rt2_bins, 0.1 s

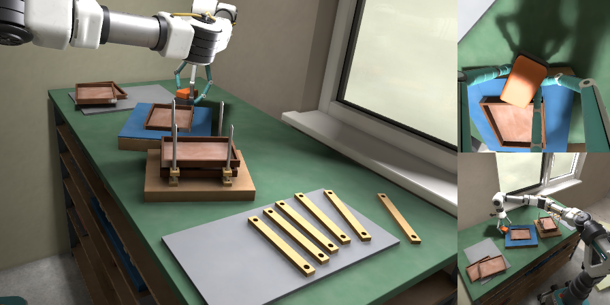R 513 -579 859, -10 11 -99, -68 -74 -2, 35, tips 0 -45 198, 6 11 195, -8 12 195. Base. Camera -730 -481 1290, 88 -17 -44, -15 -98 8

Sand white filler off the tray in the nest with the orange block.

0 128 139 128 126 124 137 226 128 128 128 128 128 128 128 128 128 128 128 128
